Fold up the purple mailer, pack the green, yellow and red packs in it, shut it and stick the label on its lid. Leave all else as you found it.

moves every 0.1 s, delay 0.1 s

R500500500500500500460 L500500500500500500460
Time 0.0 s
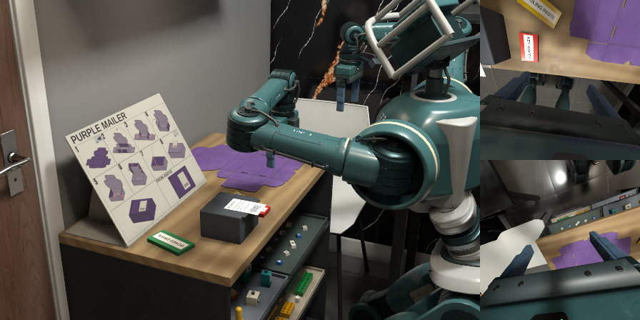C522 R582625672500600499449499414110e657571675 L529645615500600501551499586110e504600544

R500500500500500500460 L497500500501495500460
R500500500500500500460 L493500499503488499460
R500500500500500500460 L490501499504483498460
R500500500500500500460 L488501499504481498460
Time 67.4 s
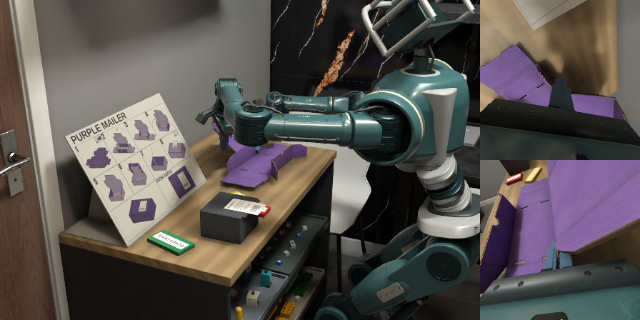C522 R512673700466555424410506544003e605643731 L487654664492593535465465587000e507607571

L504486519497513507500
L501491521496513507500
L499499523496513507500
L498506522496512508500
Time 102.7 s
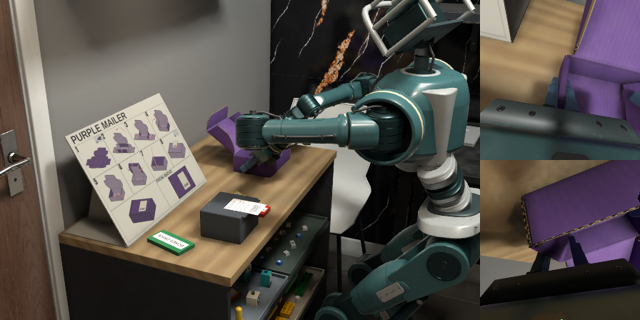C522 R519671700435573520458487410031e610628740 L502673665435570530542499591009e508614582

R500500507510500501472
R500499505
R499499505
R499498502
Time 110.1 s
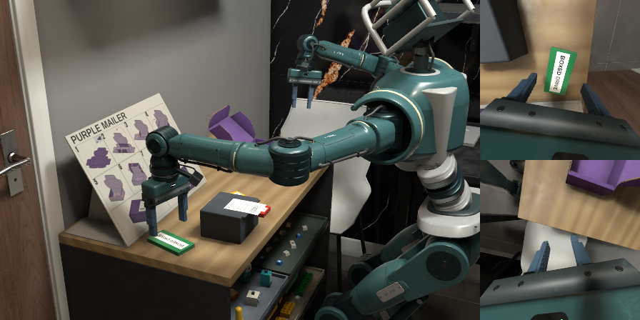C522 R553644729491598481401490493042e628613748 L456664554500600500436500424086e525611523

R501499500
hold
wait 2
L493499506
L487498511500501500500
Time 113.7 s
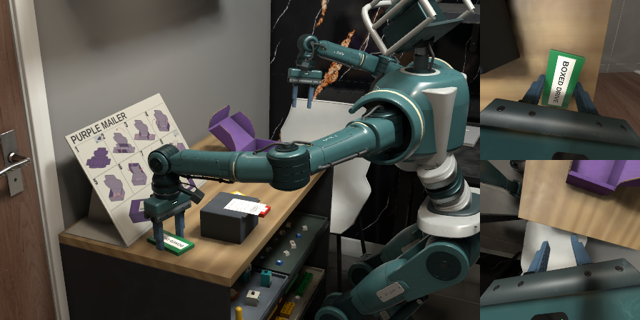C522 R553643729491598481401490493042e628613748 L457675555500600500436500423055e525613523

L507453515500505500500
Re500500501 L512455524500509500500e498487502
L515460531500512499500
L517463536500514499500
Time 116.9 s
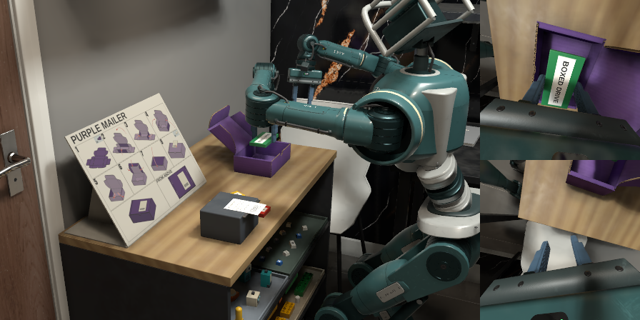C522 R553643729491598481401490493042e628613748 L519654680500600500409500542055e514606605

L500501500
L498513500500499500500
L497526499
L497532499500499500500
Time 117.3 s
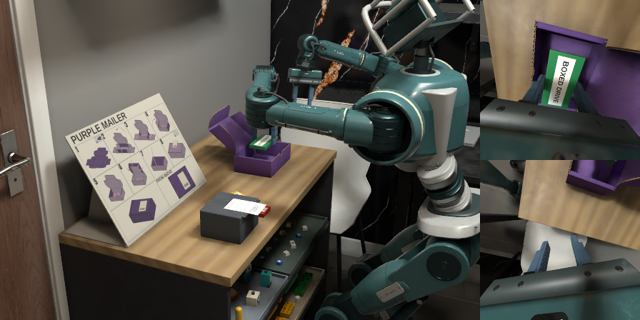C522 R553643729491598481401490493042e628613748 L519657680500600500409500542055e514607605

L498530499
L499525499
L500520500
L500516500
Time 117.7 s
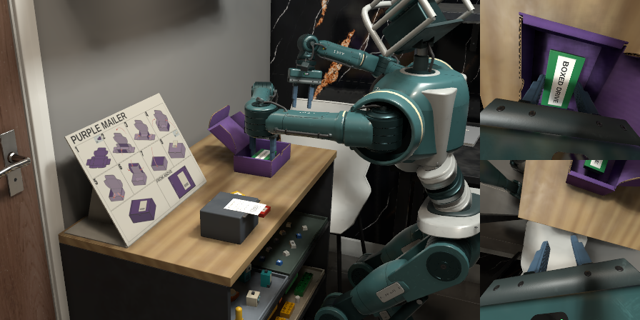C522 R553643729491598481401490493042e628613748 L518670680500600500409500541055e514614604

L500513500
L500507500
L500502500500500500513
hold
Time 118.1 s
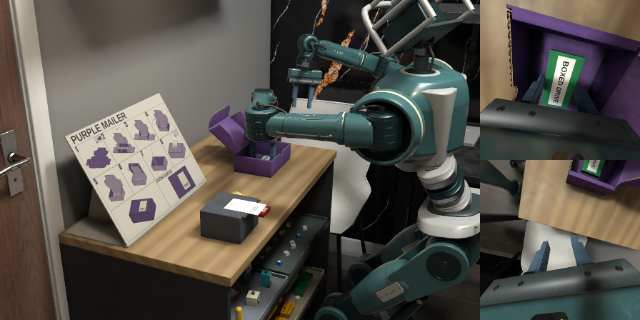C522 R553643729491598481401490493042e628613748 L518675680500600500409500541057e514616605

hold
hold
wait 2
L500482499
L498464497500500500503
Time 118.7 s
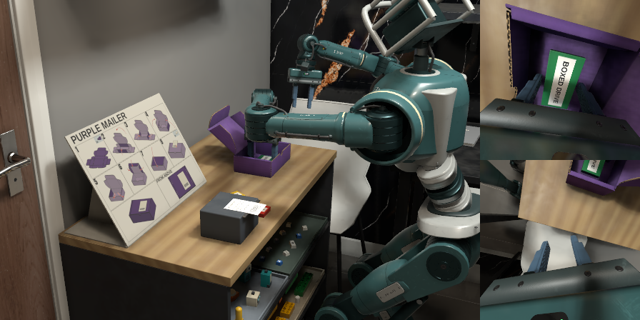C522 R553643729491598481401490493042e628613748 L518675680500600500409500541068e514616605

L494457487500503500500
L490463475500505500500
L485478463500507500500
L482492456500509500500e488494456
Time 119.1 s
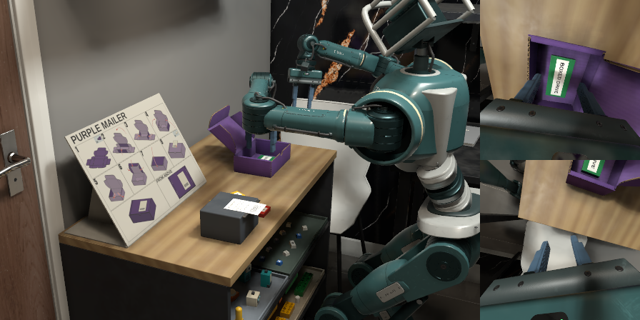C522 R553643729491598481401490493042e628613748 L516659674500600501410500545071e512609599

L481501453499510499500
L481505453499510499500
L481507453499510500500
L481506453500509500500
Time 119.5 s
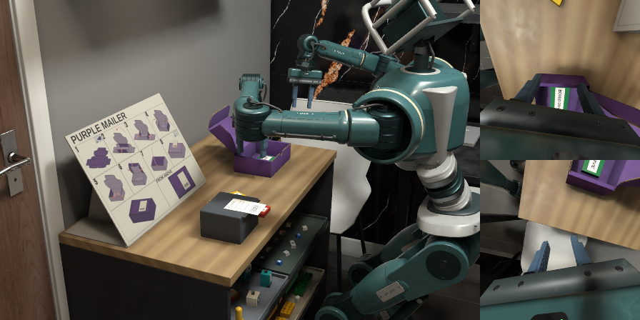C522 R553643729491598481401490493042e628612748 L509658657500600500417500555071e507608579

L481506452500509499500
L481506452500510499500
L481505454499510500500
L482505456499509500500
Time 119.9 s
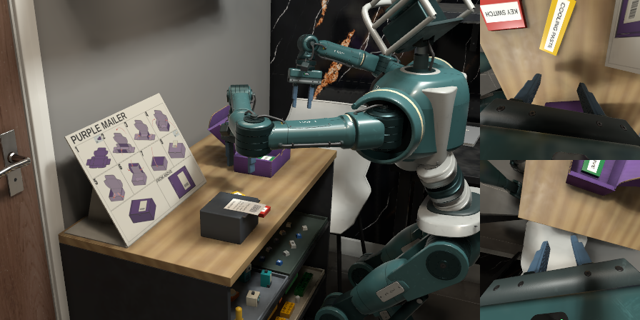C522 R553643729491598481401490493042e628612748 L500660636500600501426500567071e509610558

L485505462500508500500
L488504470500506500500
L493502482
hold
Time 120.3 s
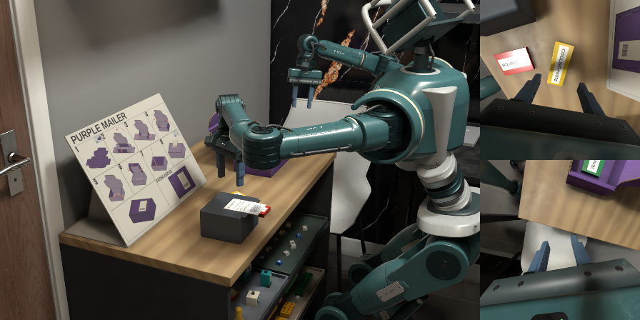C522 R553643729491598481401490493042e628612748 L493662619500600501435499576071e513611544

hold
hold
L498511499500500500491
L497522499
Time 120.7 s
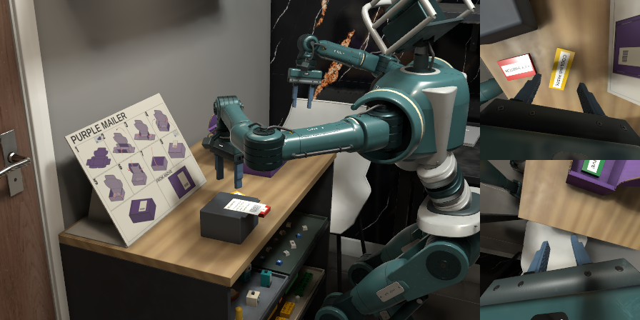C522 R553643729491598481401490493042e628612748 L492663616500600500436500577071e513611543

L497524499
L499520500
L500516499
L500513499
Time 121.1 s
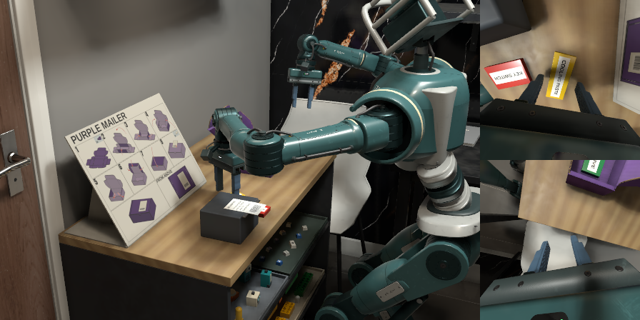C522 R553643729491598481401490493042e628612748 L491672615500600500436500577062e513614543

L500508500
hold
hold
L500499500500500500460
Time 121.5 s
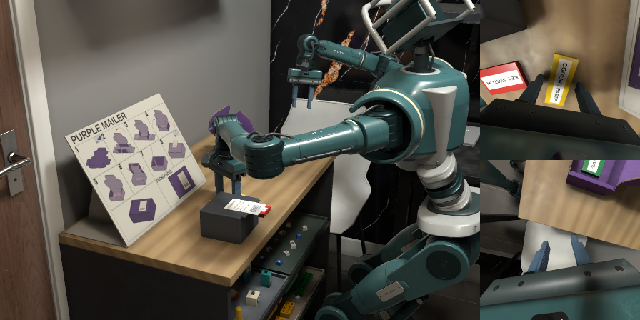C522 R553643729491598481401490493042e628612748 L491676615500600500436500577062e513615543

L500499500500500500460
L500499500500500500460
L500500500500500500460
L500500500500500500460
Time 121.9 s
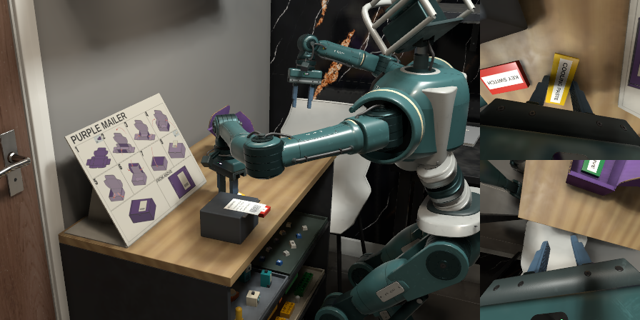C522 R553643729491598481401490493042e628612748 L491675615500600500436500577041e513615543

hold
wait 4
L500482502500499500500
L501464505e497484504
L505455514500496500500
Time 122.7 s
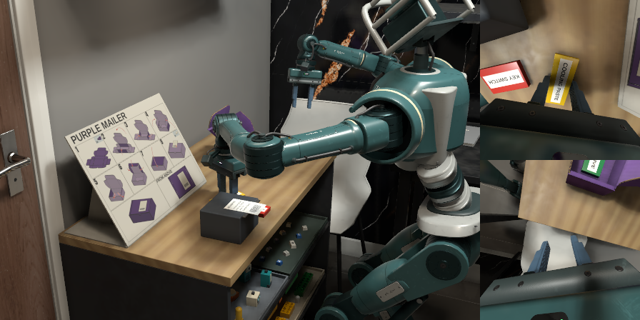C522 R553643729491598481401490493042e628612748 L491673615500600500436500577038e513615543

L510457523499494500500
L514465533500492500500
L517478540500491500500
L518489545500490500500
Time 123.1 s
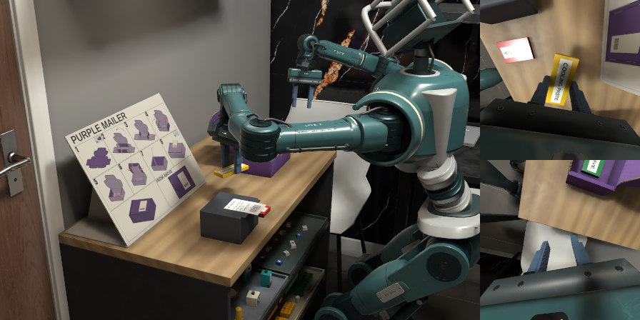C522 R553643729491598481401490493042e628613748 L495655625500600500430500571038e510607551

L520496549500491500500
L520500548500491500500
L520501549501491500500
L520501549501491501500
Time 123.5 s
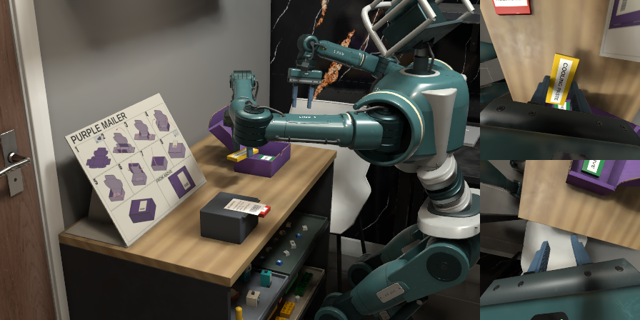C522 R553643729491598481401490493042e628613748 L503652645500600500420501561038e507606570

L520500548500491501500e506493547
L520501548500491500500e509494548
L519503546501492500500
L517506541501493500500
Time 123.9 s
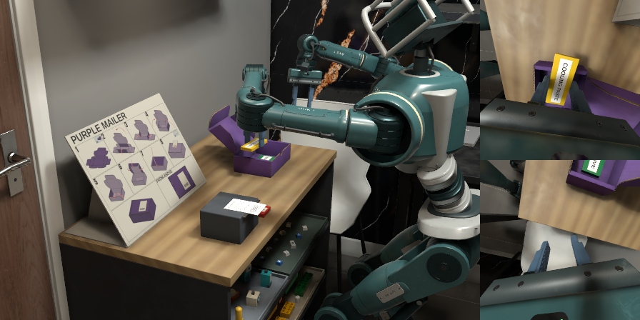C522 R553643729491598481401490493042e628613748 L512652666500600499413501549038e510604591

L514507533501494501500
L508504519501496501500
hold
hold
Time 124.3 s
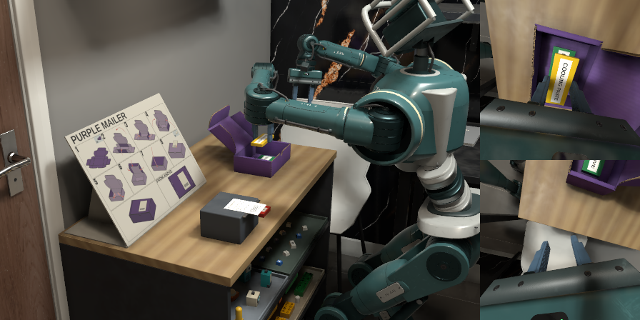C522 R553643729491598481401490493042e628613748 L518654680500600500409500542038e514605605

hold
L500516502
L500532503
L500535502
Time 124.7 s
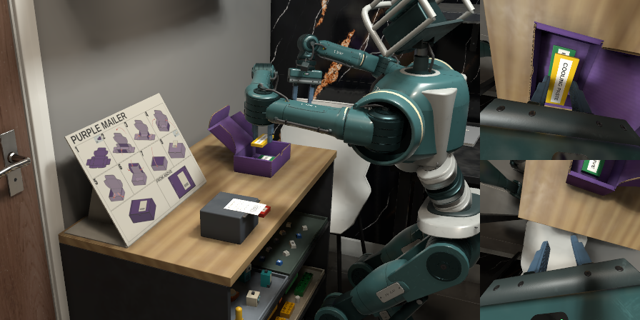C522 R553643729491598481401490493042e628613748 L518657681500600501409500541038e514606605

L500528501500499500500
L500522500
L500516501500500500500
L500509500
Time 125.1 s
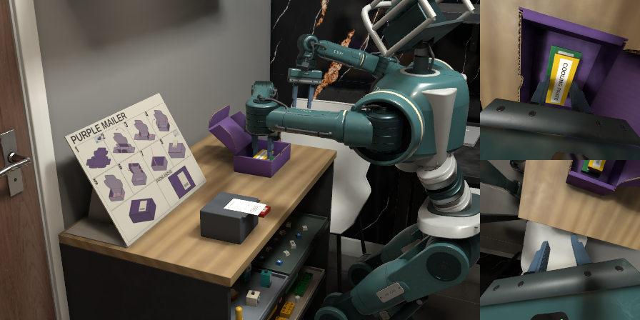C522 R553643729491598481401490493042e628613748 L518669681500600500408500540038e515612606

L500503500500500500514
hold
hold
hold
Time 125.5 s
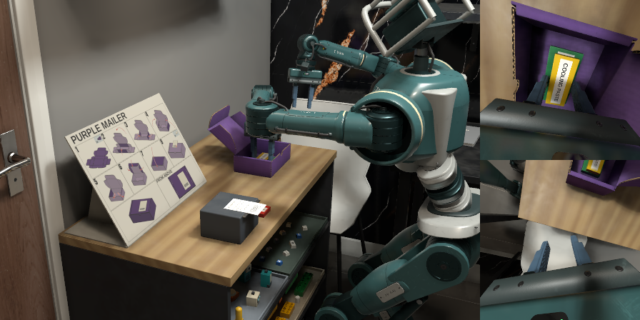C522 R553643729491598481401490493042e628613748 L518672681500600500408500540051e515614606

hold
hold
L500481498500501500500
L500463494500503500520
L498460484500509500500
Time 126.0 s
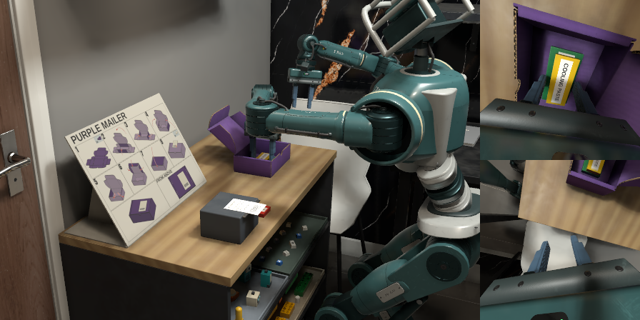C522 R553643729491598481401490493042e628613748 L518670681500600500409500541052e514612605

L497471473500515499500
L496484467500518499500
L497495465500519500500
L496501465499519500500
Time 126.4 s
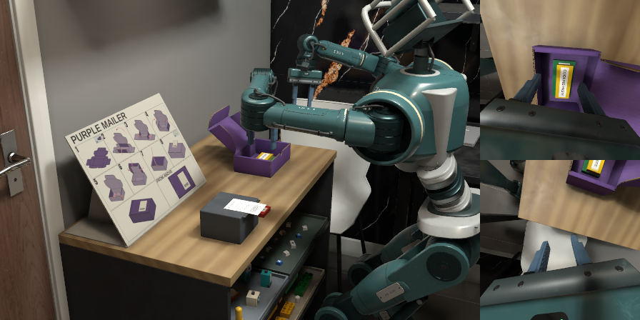C522 R553643729491598481401490493042e628613748 L517656671500600501418500557072e511606595

L496503465499519499500
L497503466500519499500
L497504466500519500500
L496504466499519500500
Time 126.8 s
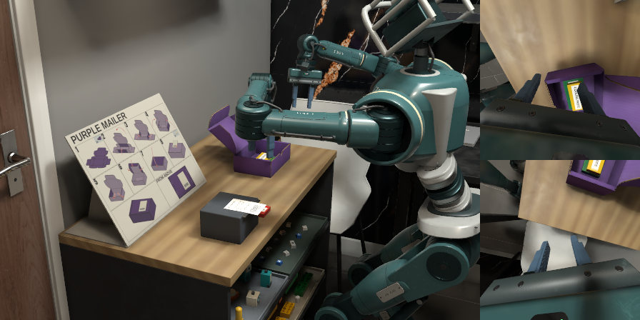C522 R553643729491598481401490493042e628613748 L515657656500600501438500579072e508607580

L496504465499519499500
L497503465500518499500
L497503465500518500500
L496503466499519500500
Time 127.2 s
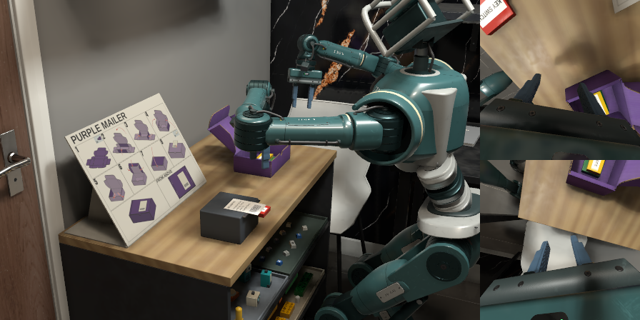C522 R553643729491598481401490493042e628613748 L514659641500600501463499593072e508609565

L496503466499519499500
L496503465500519499500
L497503465500519500500
L497504466500519500500
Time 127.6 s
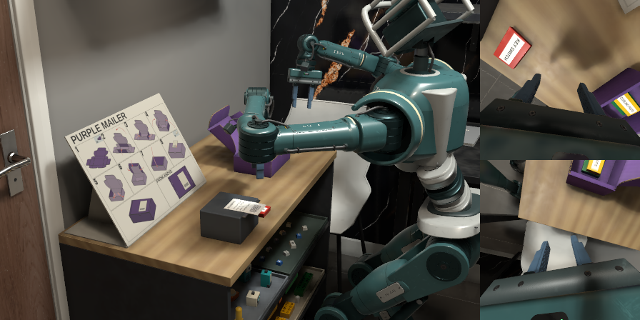C522 R553643729491598481401490493042e628613748 L512660626500600501491499600072e511610550

L496504466499518499500
L496503466499518499500
L497503466500519500500
L497503467500518500500
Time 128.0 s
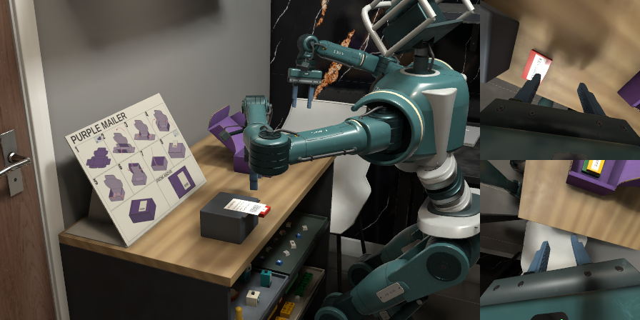C522 R553643729491598481401490493042e628613748 L510662610501600500519500598072e517611535

L496503470500517500500
L498502482500511500500
L499500494
hold
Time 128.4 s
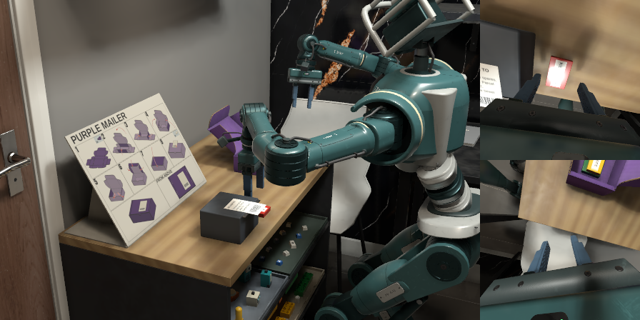C522 R553643729491598481401490493042e628613748 L509663599500600501541499591072e524611524

hold
L502511500
L503521500
L503524500e499502502
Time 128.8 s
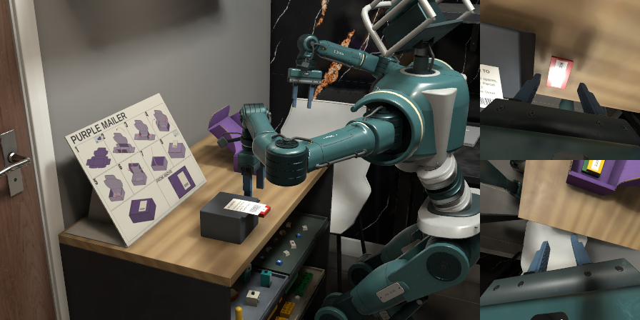C522 R553643729491598481401490493042e628613748 L509664599500600500541500591072e524612525

L501520500
L500516500
L501513500
L500507500
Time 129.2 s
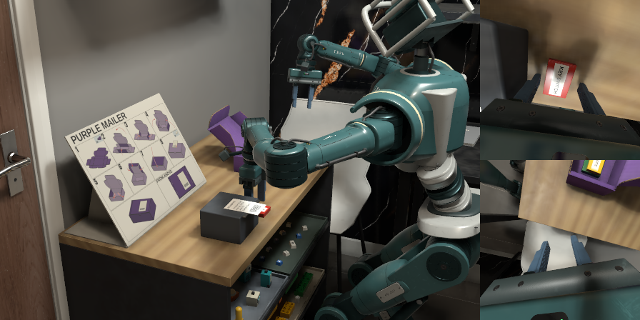C522 R553643729491598481401490493042e628613748 L510673599500600500541500591072e524613525

hold
L500500500
L500500500500500500460
L500500500500500500460
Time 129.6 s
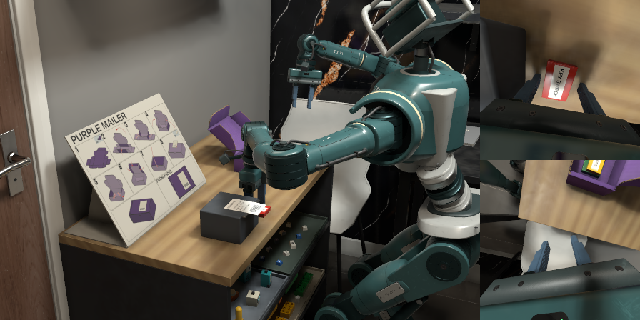C522 R553643729491598481401490493042e628613748 L510675599500600500541500591072e524613525

L500500500500500500460
L500500500500500500460
L500500500500500500460
L500500500500500500490
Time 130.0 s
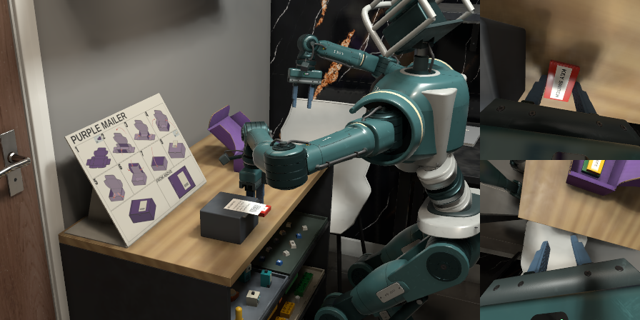C522 R553643729491598481401490493042e628613748 L510675599500600500541500591049e524613525

L500500500500500500490
L500500500500500500490
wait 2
L500482504500498500500
L501465510500495500500
L502466520499489500500
